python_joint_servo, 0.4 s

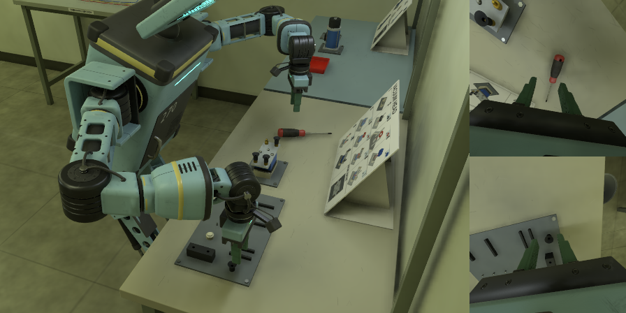R joints 111 69 -93 106 88 -85 38, 462 -389 81, 0 1 -100, -1 -100 -1, 37. L joints 118 57 -90 119 95 -92 -93, 431 257 148, -1 0 -100, -42 91 0, 44. Torso joints 438. Base. Camera 694 -1068 856, -28 77 -57, 94 35 1
right.servo_j([1.936, 1.208, -1.630, 1.858, 1.537, -1.477, 0.661])
right.gripper.move(0.037)
left.servo_j([2.065, 0.989, -1.579, 2.069, 1.653, -1.609, -1.628])
left.gripper.move(0.044)
torso.move(0.438)
base.move(0.000, 0.000, 0.000)

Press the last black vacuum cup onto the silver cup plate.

right.servo_j([1.904, 1.207, -1.638, 1.851, 1.512, -1.441, 0.658])
